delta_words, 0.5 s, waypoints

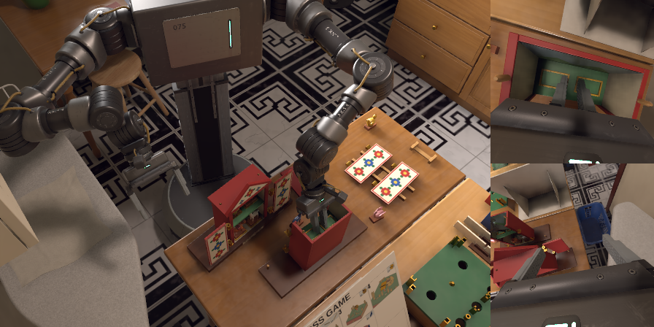R -216 973 572, 41 71 -58, -81 0 -58, 110. L 201 1156 598, 19 91 -37, -79 -9 -61, 19. Base. Camera 1314, -1 82 58, 100 1 0

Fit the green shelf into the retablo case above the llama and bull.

R right 0 L left 1 down 13 tipaway 1 tipright 2 close 8 B500500500
